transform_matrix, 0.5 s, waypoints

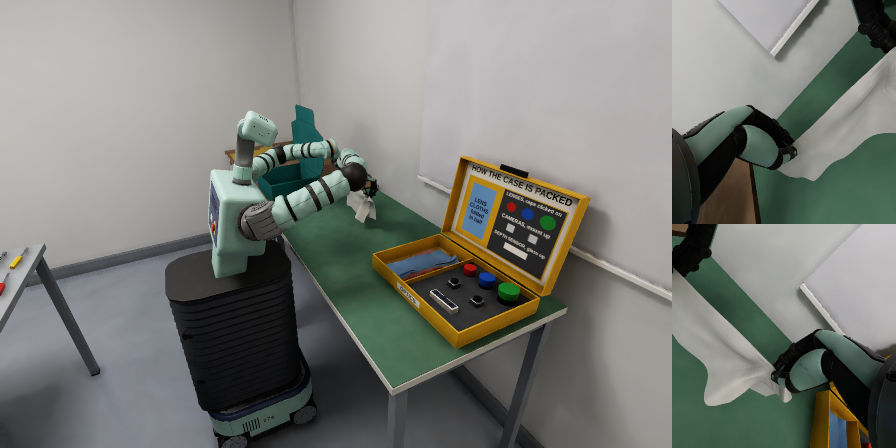R 605 27 967, 0 1 -100, 100 1 0, 0, tips 13 35 103, 18 47 105, 3 48 104. L 604 194 967, 1 0 -100, -100 0 -1, 0, tips 14 -35 103, 17 -47 104, 4 -48 104. Base. Camera -69 -1199 1556, 34 82 -46, 91 -41 -4
right matrix: -0.011 1.000 0.004 0.605 1.000 0.011 0.006 0.027 0.006 0.004 -1.000 0.967; gripper: 0.000; thumb: 0.013 0.035 0.103; index: 0.018 0.047 0.105; middle: 0.003 0.048 0.104
left matrix: 0.004 -1.000 0.011 0.604 -1.000 -0.004 0.005 0.194 -0.005 -0.011 -1.000 0.967; gripper: 0.000; thumb: 0.014 -0.035 0.103; index: 0.017 -0.047 0.104; middle: 0.004 -0.048 0.104
base: 0.000 0.000 0.000

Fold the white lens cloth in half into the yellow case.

right matrix: -0.011 1.000 -0.003 0.557 1.000 0.011 0.004 0.026 0.004 -0.003 -1.000 0.959; thumb: 0.014 0.041 0.101; index: 0.017 0.042 0.103; middle: 0.003 0.046 0.103
left matrix: 0.004 -1.000 0.004 0.556 -1.000 -0.004 0.005 0.194 -0.005 -0.004 -1.000 0.959; thumb: 0.014 -0.039 0.101; index: 0.017 -0.044 0.103
